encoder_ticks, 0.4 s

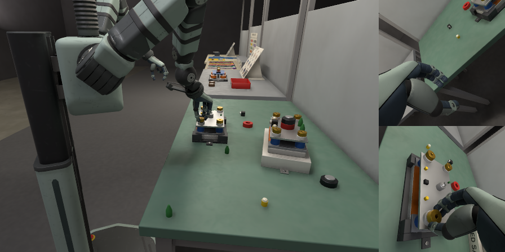R joints 137 22 40 137 33 24 -13, 412 -87 943, 0 0 -100, 92 39 0, 18, tips 11 24 104, 20 55 105, 5 54 105, -8 35 48. L joints 163 16 -55 127 -43 -14 -58, 374 388 1016, 0 0 -100, -94 34 0, 37, tips 12 -15 105, 20 -64 105, 5 -64 105, -8 -34 55. Torso joints 723. Base. Camera 53 -863 1248, 34 86 -37, 93 -37 1
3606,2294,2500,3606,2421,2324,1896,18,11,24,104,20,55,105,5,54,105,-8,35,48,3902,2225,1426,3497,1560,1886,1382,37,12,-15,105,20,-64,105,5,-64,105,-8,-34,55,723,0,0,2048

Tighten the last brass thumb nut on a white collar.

3640,1991,2571,3554,2663,2163,2628,3,17,34,101,19,47,103,5,49,103,-8,35,47,3901,2227,1427,3496,1560,1886,1382,37,12,-14,105,20,-64,105,5,-64,105,-8,-34,54,723,0,0,2048
